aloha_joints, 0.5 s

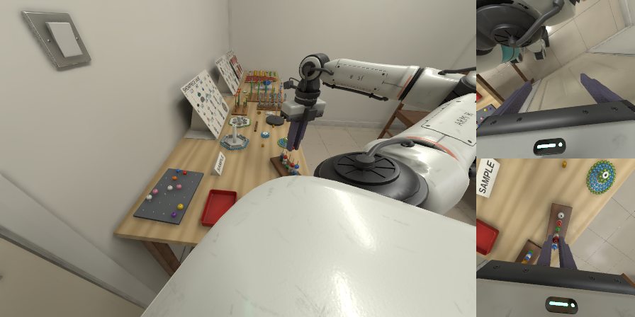R joints 72 125 -70 108 -78 91 26, 185 -599 141, 1 1 -100, -66 -75 -1, 16. L joints 21 116 29 136 -35 101 -126, 194 285 290, 0 0 -100, 0 100 0, 128. Torso joints 287. Base. Head -60 39. Camera 112 -74 487, 39 -67 -63, -87 -50 0
[0.358, 2.033, 0.505, 2.378, -0.612, 1.762, -2.196, 1.00, 1.265, 2.178, -1.227, 1.891, -1.368, 1.595, 0.462, 0.13, 0.287, 0.000, 0.000, 0.000, -1.045, 0.688]

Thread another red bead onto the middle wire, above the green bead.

[0.358, 2.033, 0.505, 2.378, -0.612, 1.762, -2.196, 1.00, 1.262, 2.185, -1.257, 1.891, -1.381, 1.571, 0.450, 0.11, 0.287, 0.000, 0.000, 0.000, -1.045, 0.688]
